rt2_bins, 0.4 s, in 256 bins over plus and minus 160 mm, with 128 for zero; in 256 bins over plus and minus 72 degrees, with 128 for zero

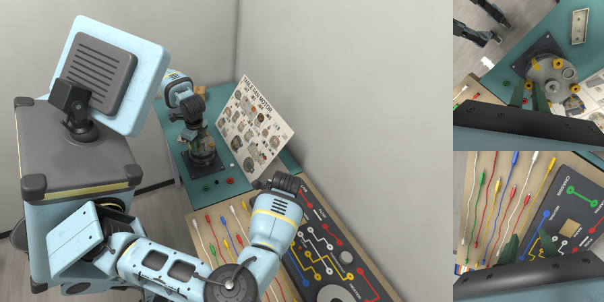R 497 -356 1012, -1 -1 -100, 86 52 -1, 42. L 432 75 994, 0 -1 -100, 87 49 -1, 18. Base. Camera 158 -608 1794, 35 56 -75, 87 -50 3

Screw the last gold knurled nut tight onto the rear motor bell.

0 128 128 128 128 128 128 158 128 128 128 128 127 41 254 128 128 128
